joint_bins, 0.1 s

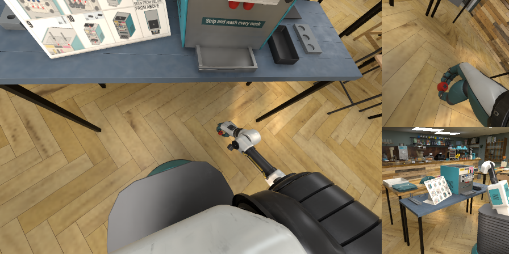R joints -14 36 104 40 -29 -15, 340 -373 351, 0 -2 -100, 96 30 0, 23, tips 15 28 125, 24 66 125, 6 66 125, -10 43 56, -22 42 51. Torso joints 80. Base. Head -20 52. Camera 230 -29 1108, 25 -21 -95, -32 -94 12

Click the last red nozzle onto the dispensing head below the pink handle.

128 127 126 129 126 126 21 128 128 128 128 128 128 128 128 128 128 128 128 128 128 128 135 128 128 128 128 128
